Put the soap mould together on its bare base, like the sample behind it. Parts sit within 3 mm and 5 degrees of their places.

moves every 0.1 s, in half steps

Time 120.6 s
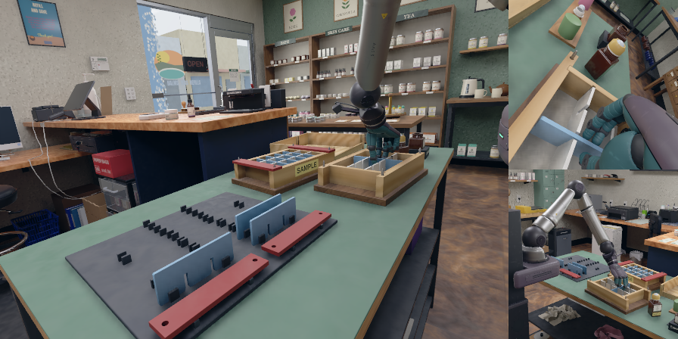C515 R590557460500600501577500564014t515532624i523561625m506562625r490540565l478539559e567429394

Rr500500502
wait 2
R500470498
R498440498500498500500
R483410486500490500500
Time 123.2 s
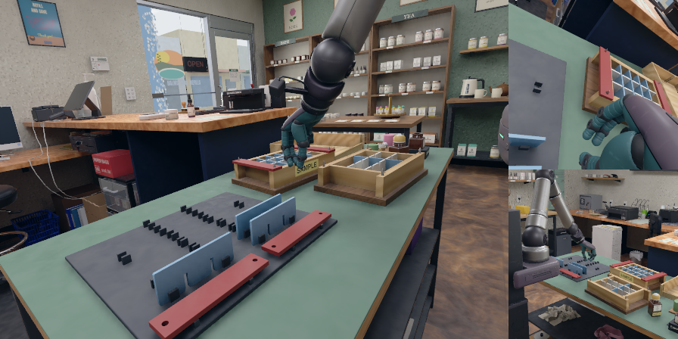C515 R518540407500600501458500591014t515532624i523561625m506562625r490540566l478539559e568413353

R404500427500448500500e483512486
R406508427500448500500e473520484
R413522433500452500500
R434542448498462500500
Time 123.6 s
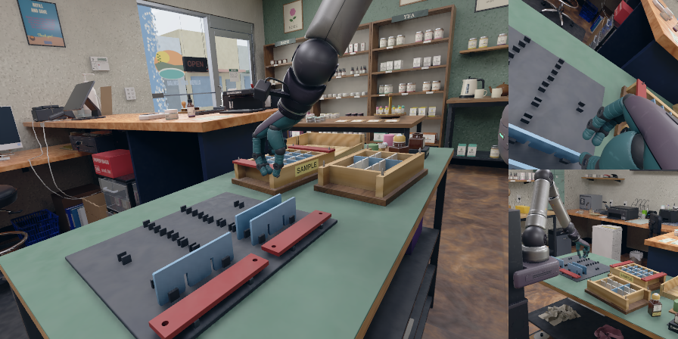C515 R503541396500600501434500575014t515532624i523561625m506562625r490540566l478539559e565416351

R457556465498476500500
R477550483498488502500
hold
hold
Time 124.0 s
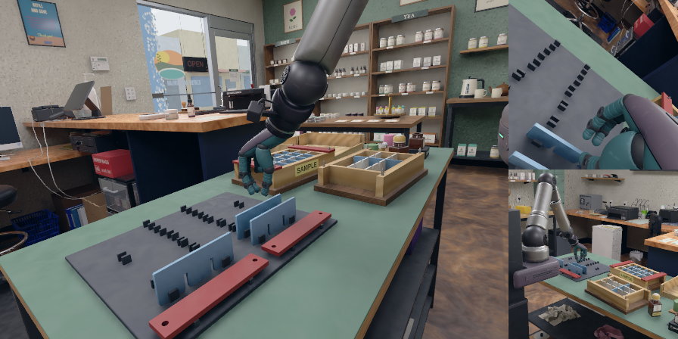C515 R497549392501600500427501568014t515532624i523561625m506562625r490540566l478539559e559421354

hold
hold
hold
R504522501
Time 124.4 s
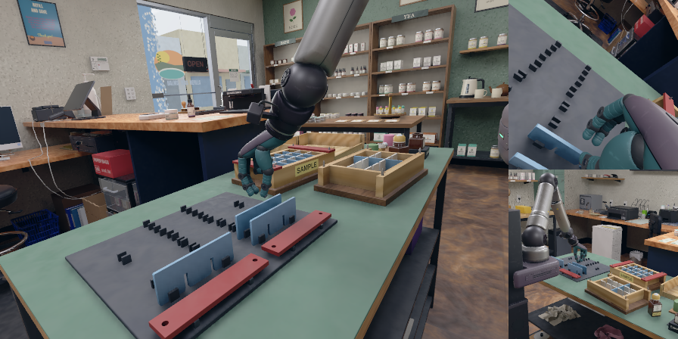C515 R497550391500600500426500568014t515532624i523561625m506562625r490540566l478539559e559421355

R506544501502498500500
R506558501
R504556501
R502540500
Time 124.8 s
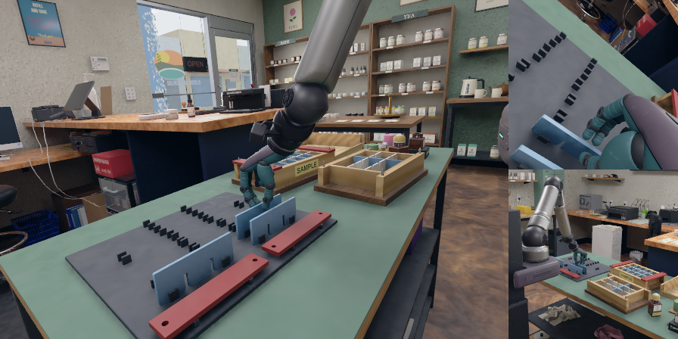C515 R497558392500600501426500567014t515532624i523561625m506562625r490540566l478539559e555426362

hold
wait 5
R504498501
hold
hold
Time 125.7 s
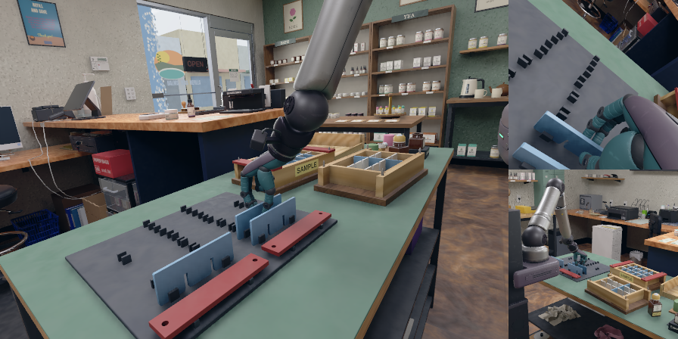C515 R497560392500600501426500567014t515532624i523561625m506562625r490540566l478539559e554428364

R504498501
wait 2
Rt500505500i500496500m500496500
hold
Rt500505500i500496500m500496500
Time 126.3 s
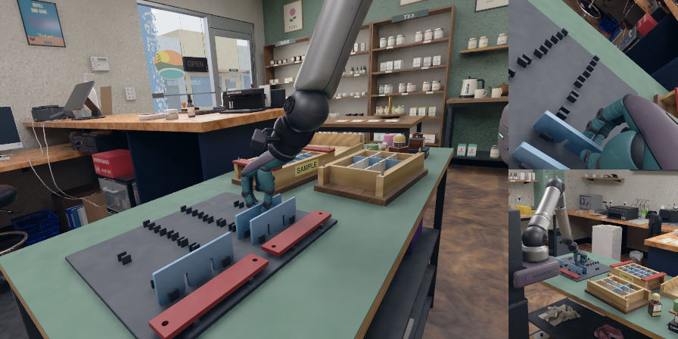C515 R497560392500600501426500567007t515536624i524558625m506558625r490540566l478539559e554428364

Rt500505500i500495500m500496500
Rt500504500m500496500
Ri500495500m500495500
Ri500499499m500499499
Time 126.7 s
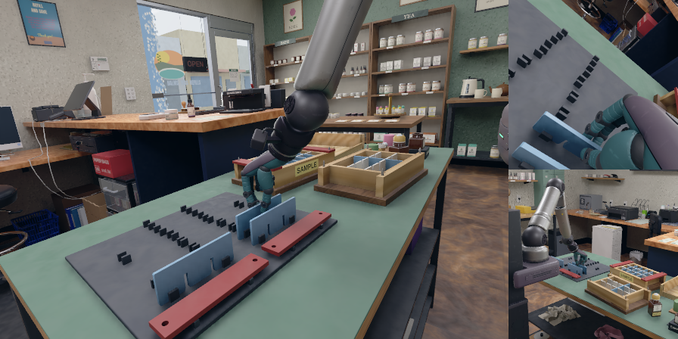C515 R497560392500600501426499567002t515538625i524555626m506555626r490540566l478539559e554428364

Rt501509496i499497498m500498498r500500498l501500499
Rt501514495i499495498m499496498r500500497l501500497
Rt501514495i498494498m499495498
Rt501512496r500500497l501500497
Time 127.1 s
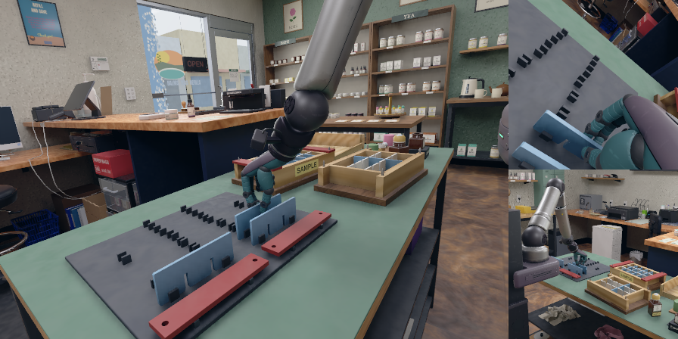C515 R497560392500600501426500567001t515540624i524555626m506556625r490540563l479539557e554428364

Ri498493497m500494497r500500497
Rl500500498
Rr500500497l500500498
hold
Ri499494498r500501497l500501498
Rl501500502
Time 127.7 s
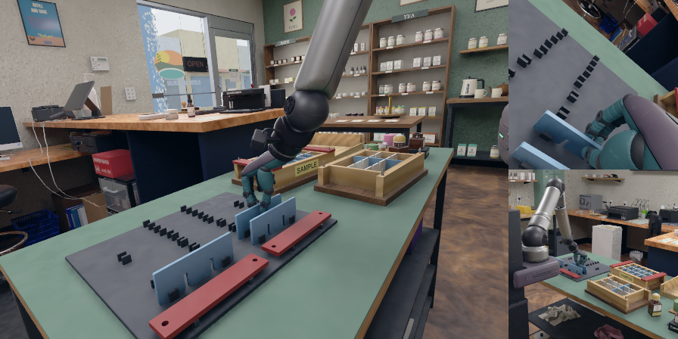C515 R497560392500600501426500567000t515540624i523555625m506555625r490541558l479540553e554428364

Rl501500502
hold
Rl501499501
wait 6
R502478500
R502456500
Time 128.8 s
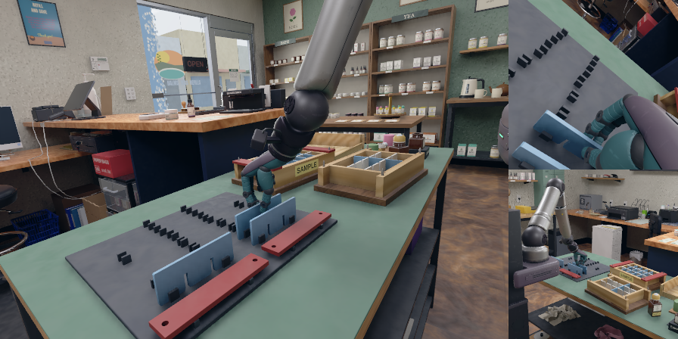C515 R497560392500600501426500567000t515540624i523555625m506555625r490541558l480539555e554427364

R504422501
R506400501500502500500e546448406
R509396504500504500500e552448409
R511404507500506502500e558450454
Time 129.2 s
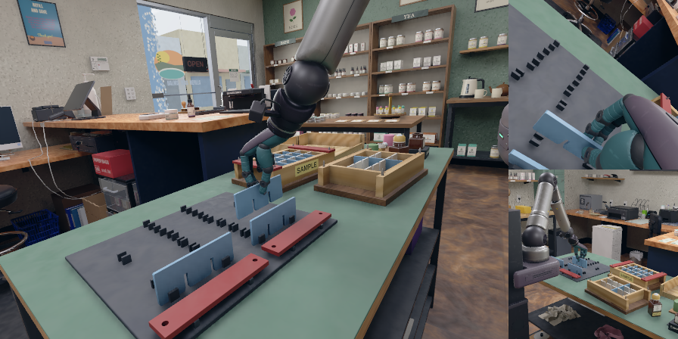C515 R498546392500600501426500568000t515540624i523555625m506555625r490541558l480539555e561420353

R514416511500506502500e564450508
R526428520498510500500e567452538
R555446539498522500500e562458535
R581464558500536500500
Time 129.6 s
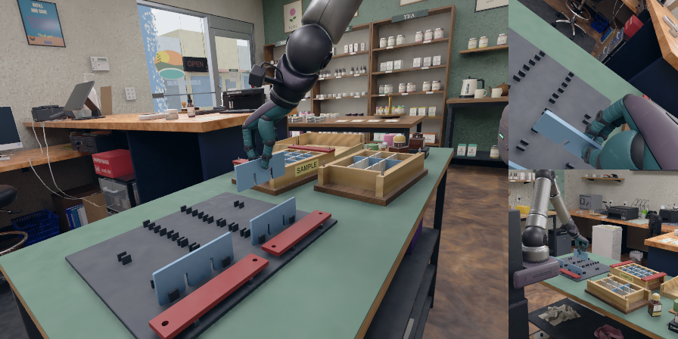C515 R501534395500600500430500572000t515540624i523555625m506555625r490541558l480539555e571412355

R601480570500546500500
R609490580500550500500
R612496583500552498500
R614500584500552498500e518490510
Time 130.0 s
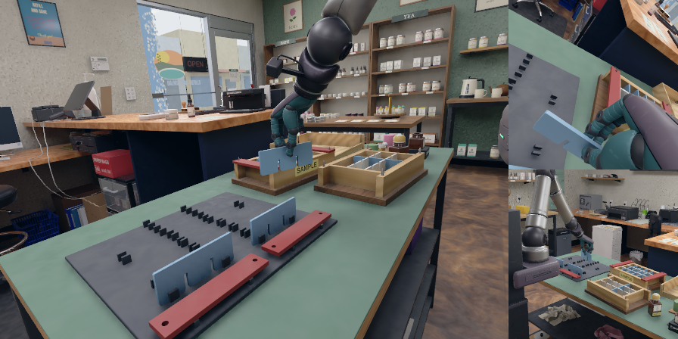C515 R517532407500600500451500587000t515540624i523555625m506555625r490541558l480539555e577408356

R614500584500552498500e514494511
R612498583500552500500
R612498583500552500500
R614500584500552500500
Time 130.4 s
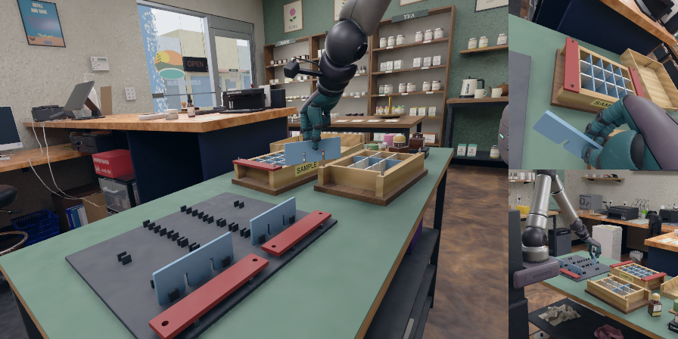C515 R534532420500600500478500597000t515540624i523555625m506555625r490541558l480539555e579407358

R614500584500552500500
R614498584500552500500e504502530
R612498583500552498500
R612498583502552498500
